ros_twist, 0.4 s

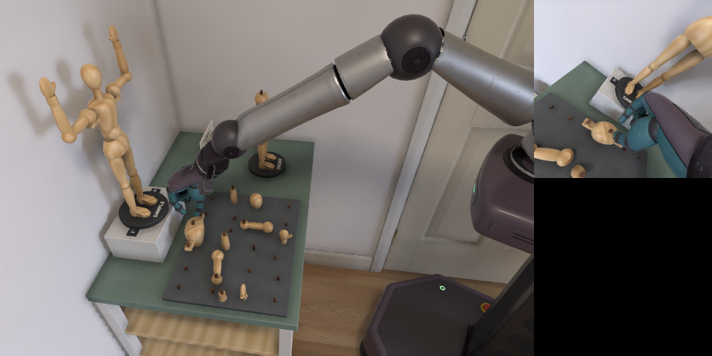R 693 382 120, 0 0 -100, 91 41 0, 8, tips 15 31 125, 15 63 125, 7 44 74, -10 40 66, -21 39 60. Camera 218 763 745, 41 -62 -67, -84 -55 -1

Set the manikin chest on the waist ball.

twist: {linear: {x: -0.001, y: 0.003, z: -0.015}, angular: {x: 0.00, y: 0.00, z: 0.00}}
gripper: {position: 0.008}
thumb: {thumb_x: 0.000, thumb_y: 0.000, thumb_z: 0.000}
index: {index_x: 0.000, index_y: 0.000, index_z: 0.000}
middle: {middle_x: 0.000, middle_y: 0.000, middle_z: 0.000}
ring: {ring_x: 0.000, ring_y: 0.000, ring_z: 0.000}
little: {little_x: 0.000, little_y: 0.000, little_z: 0.000}
